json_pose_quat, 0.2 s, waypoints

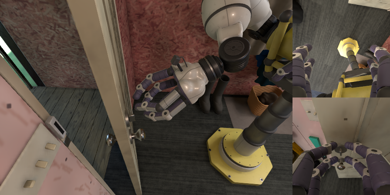R 916 -189 1163, 82 -28 -50, -33 -94 0, 24, tips 29 -25 235, 29 24 234, -29 24 234, -29 -24 234. L 454 111 1231, 0 0 -100, -21 -98 0, 202, tips 29 117 235, 29 -117 234, -29 -117 234, -29 117 234. Camera 1077 154 1620, -30 -60 -74, -88 48 -3
{"right": {"position": [0.916, -0.189, 1.163], "rotation": [0.083, 0.855, -0.145, 0.491], "gripper": 0.024, "thumb": [0.029, -0.025, 0.235], "index": [0.029, 0.024, 0.234], "middle": [-0.029, 0.024, 0.234], "ring": [-0.029, -0.024, 0.234]}, "left": {"position": [0.454, 0.111, 1.231], "rotation": [0.000, 0.994, -0.106, 0.000], "gripper": 0.202, "thumb": [0.029, 0.117, 0.235], "index": [0.029, -0.117, 0.234], "middle": [-0.029, -0.117, 0.234], "ring": [-0.029, 0.117, 0.234]}}

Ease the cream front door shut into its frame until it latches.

{"right": {"position": [0.922, -0.190, 1.163], "rotation": [0.082, 0.855, -0.145, 0.492], "gripper": 0.028, "thumb": [0.029, -0.028, 0.235], "index": [0.029, 0.027, 0.235], "middle": [-0.029, 0.027, 0.235], "ring": [-0.029, -0.028, 0.235]}}
